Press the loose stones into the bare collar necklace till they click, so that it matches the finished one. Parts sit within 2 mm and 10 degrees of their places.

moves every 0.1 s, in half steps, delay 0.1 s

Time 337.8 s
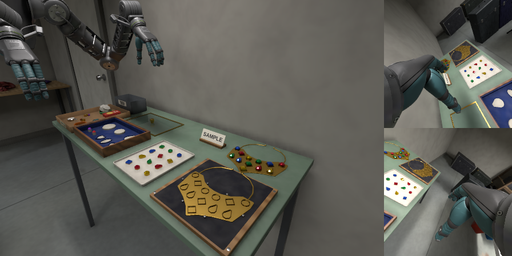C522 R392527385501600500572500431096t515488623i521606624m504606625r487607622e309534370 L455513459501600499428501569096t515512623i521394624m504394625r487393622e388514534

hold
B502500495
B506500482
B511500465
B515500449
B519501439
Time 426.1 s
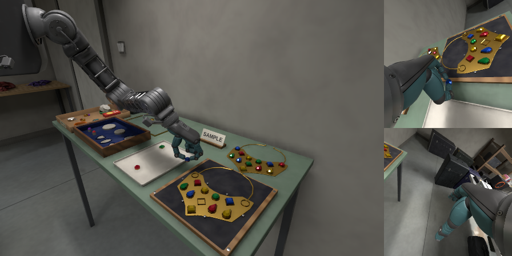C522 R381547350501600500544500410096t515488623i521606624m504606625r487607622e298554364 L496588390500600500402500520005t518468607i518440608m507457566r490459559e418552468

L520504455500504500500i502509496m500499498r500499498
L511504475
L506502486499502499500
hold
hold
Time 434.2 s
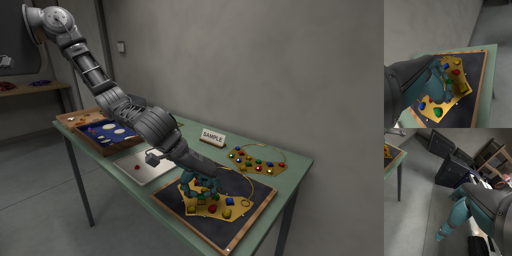C522 R381547350501600500544500410096t515488623i521606624m504606625r487607622e298554364 L505590350500600500400500497005t518468607i519441609m507455563r490458556e427547425

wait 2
L501506499500496500500
L501512499500494500500
L500512497
L500510500
L500512503
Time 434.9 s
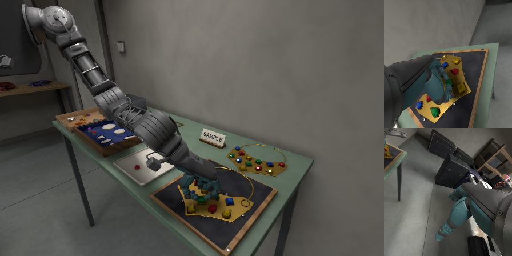C522 R381547350501600500544500410096t515488623i521606624m504606625r487607622e298554364 L505592350500600500400500495005t518468607i519441609m507455563r490458556e426547424

L497514503
L493516504
L490522507
L489528508
L487532510
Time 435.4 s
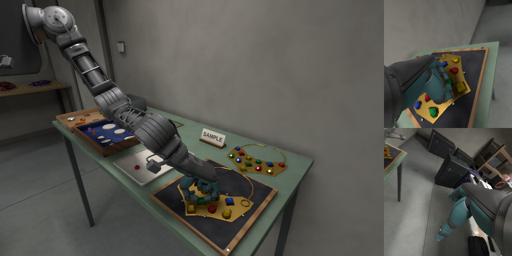C522 R381547350501600500544500410096t515488623i521606624m504606625r487607622e298554364 L505593350501600499400501495005t517467606i519440608m507455563r490458556e426548425

L486532511
hold
hold
L494514506t501495498i501508497r500499500
L500500500t500498499i500503499r500499500
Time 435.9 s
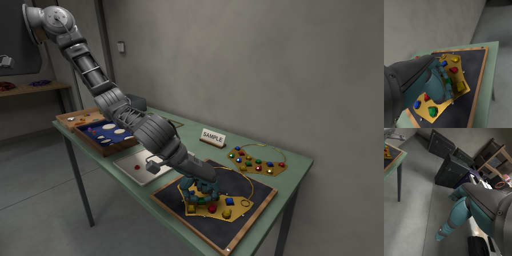C522 R381547350501600500544500410096t515488623i521606624m504606625r487607622e298554364 L505593350501600499400501495005t518467605i519439608m507455563r490457556e425548425

L501494499t500501500i500499500r500501500
L500488500t500504500i500497500r500501500
L494480506t500506500i500495500
L486478514500504500500t500506501i499494500m500501505r500501504
L469484525501506501500m500501506r500501505
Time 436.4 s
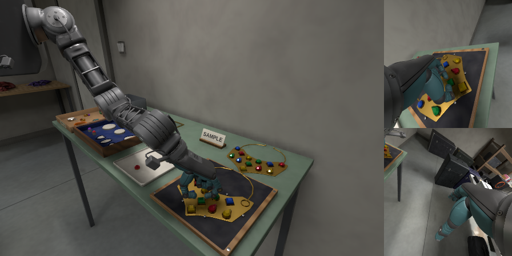C522 R381547350501600500544500410096t515488623i521606624m504606625r487607622e298554364 L504590351500600500400500495011t518471605i519435608m507455563r490458556e426547424

L455488537501508501500i499498500m500499507r500501505
L439494549500512500500m499500506r500501506
L426496559500516500500m499500505r500501505
L420500565499518501500m500501504e464524597
L420500565500516503500r500500502e466516596
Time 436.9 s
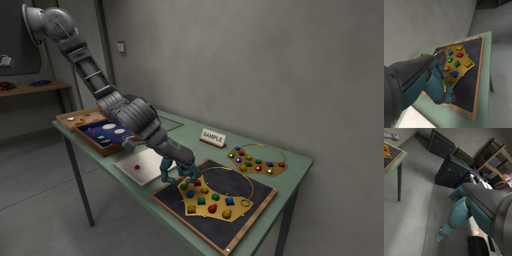C522 R381547350501600500544500410096t515488623i521606624m504606625r487607622e298554364 L488588363500600500400500507015t518474606i518432608m506456572r490460565e419555441

L422500563501516501500
L422500560500516500500
L420500562500516500500
L422502563501516501500
L428508560501516501500
